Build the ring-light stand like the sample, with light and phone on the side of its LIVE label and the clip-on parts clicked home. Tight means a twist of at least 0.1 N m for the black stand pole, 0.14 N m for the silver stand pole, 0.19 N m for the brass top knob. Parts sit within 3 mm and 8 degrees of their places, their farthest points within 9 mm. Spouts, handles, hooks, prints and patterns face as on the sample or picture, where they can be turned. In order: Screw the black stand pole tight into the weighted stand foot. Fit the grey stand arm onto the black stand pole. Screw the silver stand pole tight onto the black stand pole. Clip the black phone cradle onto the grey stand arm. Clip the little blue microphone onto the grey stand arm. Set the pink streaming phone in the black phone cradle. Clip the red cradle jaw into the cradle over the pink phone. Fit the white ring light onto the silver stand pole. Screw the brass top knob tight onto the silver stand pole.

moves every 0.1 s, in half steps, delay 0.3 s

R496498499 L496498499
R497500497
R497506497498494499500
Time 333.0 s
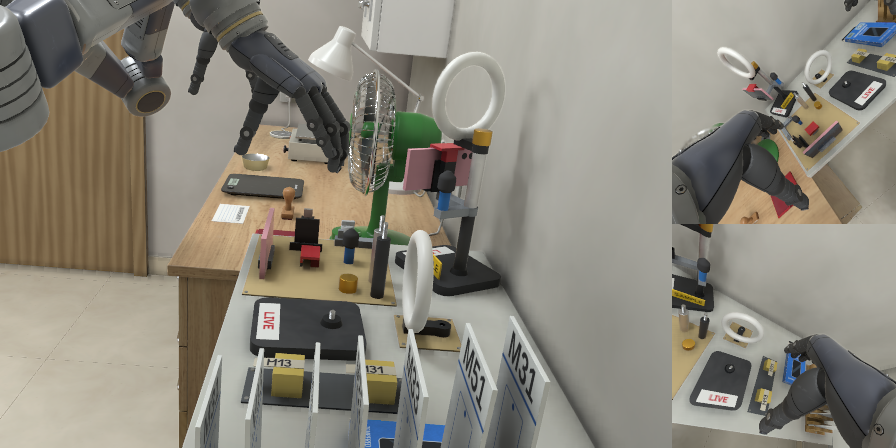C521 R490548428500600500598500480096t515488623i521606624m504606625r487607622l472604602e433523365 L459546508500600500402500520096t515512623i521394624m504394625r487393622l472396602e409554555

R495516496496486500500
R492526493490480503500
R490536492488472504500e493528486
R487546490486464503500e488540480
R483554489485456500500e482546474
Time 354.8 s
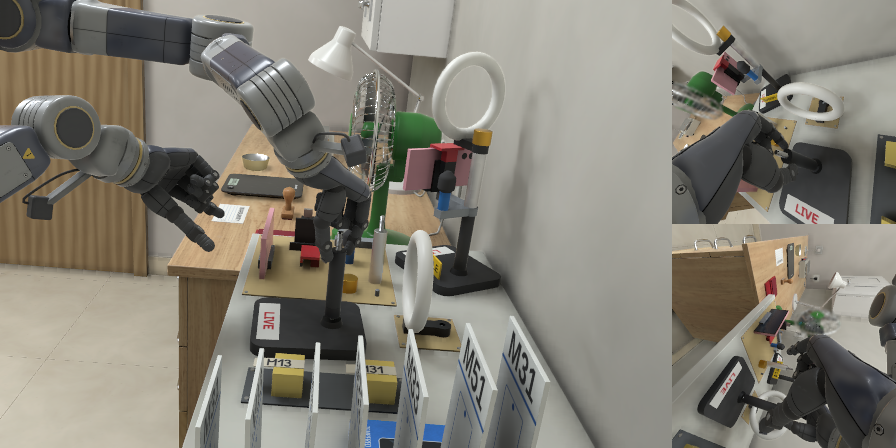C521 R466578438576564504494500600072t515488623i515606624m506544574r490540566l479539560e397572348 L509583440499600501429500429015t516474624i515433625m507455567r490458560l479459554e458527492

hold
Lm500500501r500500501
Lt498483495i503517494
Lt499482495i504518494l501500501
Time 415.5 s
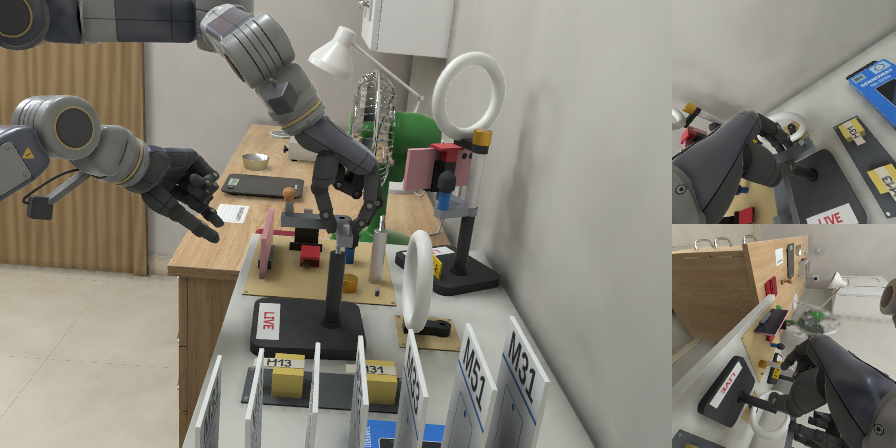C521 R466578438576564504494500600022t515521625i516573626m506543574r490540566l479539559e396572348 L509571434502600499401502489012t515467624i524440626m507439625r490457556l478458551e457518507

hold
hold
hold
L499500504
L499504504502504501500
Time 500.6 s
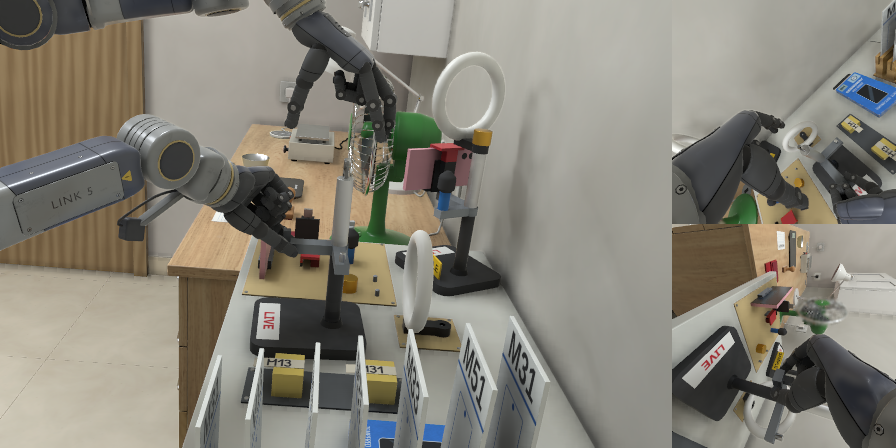C521 R491582439576565508490500600012t516528625i516565626m507545562r490543556l478541551e410563351 L504542444500600500402499518096t515512623i524394624m507393625r490460566l479461559e451504522

Rm500500506r500497504l501499504
Rm500500506r500499505l501499504
Ri499500500m500500505l500500504
R496498500r500500502l500500502 L496498500t500492502i500506501m500504500
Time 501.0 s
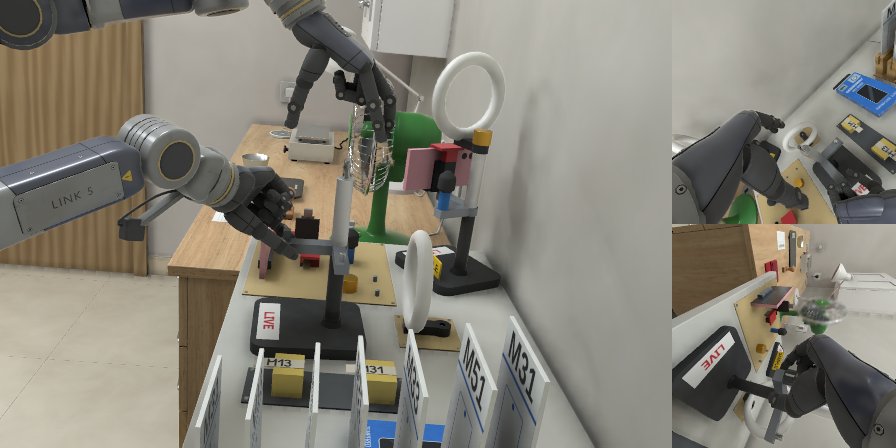C521 R491582439576565507490500600023t515520625i516573626m506544569r490541561l479539556e410563351 L504542444500600500402499518096t515512623i524394624m507393625r490460566l479461559e451504522

R487492499r500500501 L490498504500494500500t500482502i500515501m500512500
R479484498m500500501 L480498512500488500500i500514500m500512500
R473476498 L468502522501478498500t500489500i500511500m500512500
R471472497499504502500 L455506532501470498500t500490499i500512500m500512500
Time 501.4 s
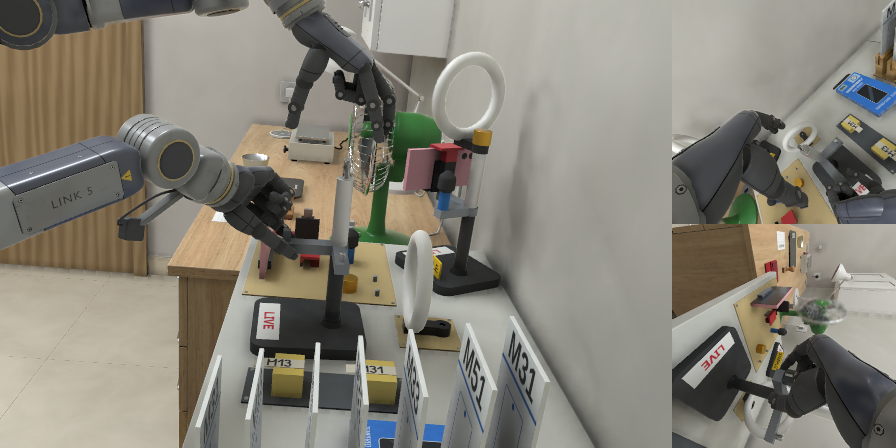C521 R490581439576565508490500600023t516520625i515573626m507544573r490540566l478539559e409563351 L504542444499600500401499516088t515504624i524402626m506399625r490460566l479461559e451504522

R481474494498512510500 L451512541500466500500t500488499i500513500m500512500
R490476494500520517500 L452516545502464501500t500488500i500512500m500512500e489490517
R495476491500526522500t499500500 L457524548502464501500t500490500i500505500m500512500e489490517
R494474487502528522500 L459526548499464502500t500498500i500505500m500510500
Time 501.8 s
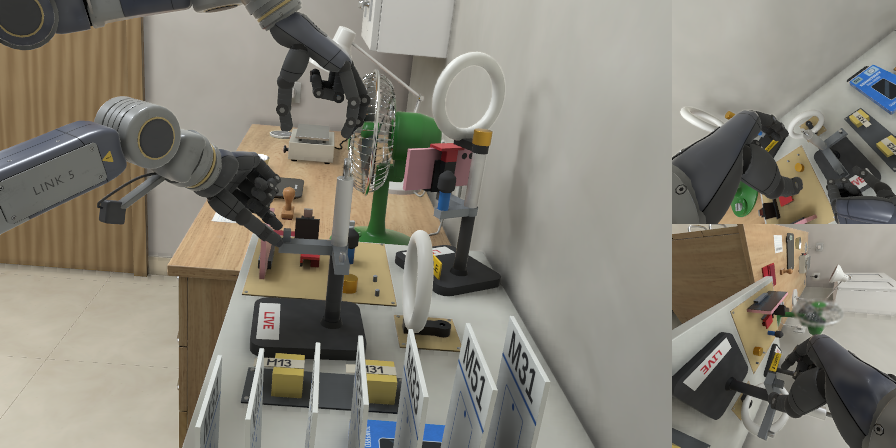C521 R485576438574567504494500600023t516520625i515573626m507544574r490540566l479539559e409562350 L495544451500600500400500495055t515488624i524419625m506415625r490460566l479461559e449503526

R492474482502528522500 L463530550499464502500t500498500i500504500m500505500
R491474479504528523500 L467532551500464500500i500502500m500501500
R494472478504528523500 L474534554502464501500t501488498i499506499m500505498r500500498l500500498
R495472479506528524500 L478534556502464501500t500499500i500501500m500501500r500500501l500500501e490508520
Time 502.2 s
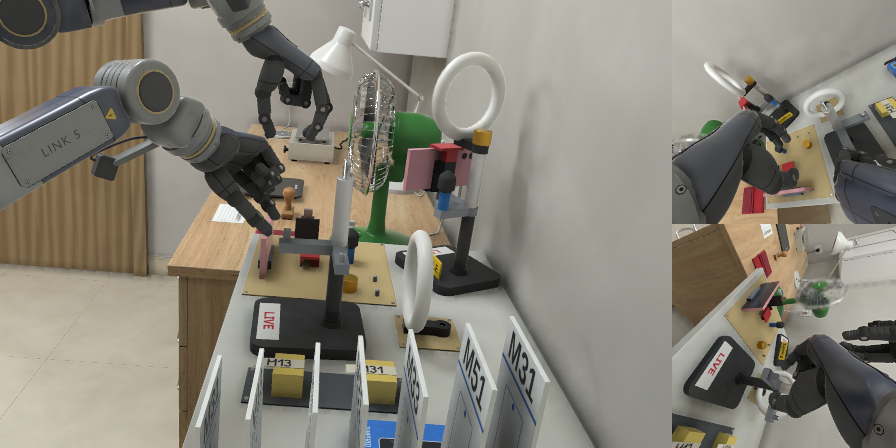C521 R484572435561579491515500599023t515520625i515573626m507544574r490540566l479539559e414558352 L487550462500600500405500468038t515480624i524427625m506427625r490460566l479461559e446502530

R496474477506528522500 L482536555500464500500t501491498i499505499m500505499r500500499l500500499e487496516
R496474477509528521500 L488538558500462500500t500504501i500498500m500498501r500500501l500500501e487500516
R497474475509528521500 L492538557500464500500e489508517
R498474473509528521500 L497540557502464501500e490504513
